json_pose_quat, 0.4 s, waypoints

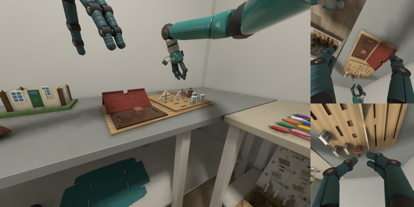R 487 -629 147, -15 -40 -90, 91 -41 3, 20, tips 0 -19 145, 12 18 146, -12 18 146. L 440 -160 239, 5 -25 -97, 99 17 0, 126, tips 0 75 145, 12 -74 147, -12 -74 147. Base. Head -46 18. Camera 159 -67 186, 66 -68 -31, -72 -70 0
{"right": {"position": [0.487, -0.629, 0.147], "rotation": [0.132, 0.821, 0.527, -0.176], "gripper": 0.020, "thumb": [0.000, -0.019, 0.145], "index": [0.012, 0.018, 0.146], "middle": [-0.012, 0.018, 0.146]}, "left": {"position": [0.440, -0.160, 0.239], "rotation": [0.099, 0.640, 0.757, -0.081], "gripper": 0.126, "thumb": [0.000, 0.075, 0.145], "index": [0.012, -0.074, 0.147], "middle": [-0.012, -0.074, 0.147]}, "base": [0.000, 0.000, 0.000], "head": [-0.800, 0.314]}

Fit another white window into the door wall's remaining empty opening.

{"right": {"position": [0.414, -0.643, 0.089], "rotation": [0.207, 0.743, 0.591, -0.237], "gripper": 0.021, "thumb": [0.000, -0.020, 0.145], "middle": [-0.012, 0.019, 0.147]}, "left": {"position": [0.441, -0.160, 0.239]}}
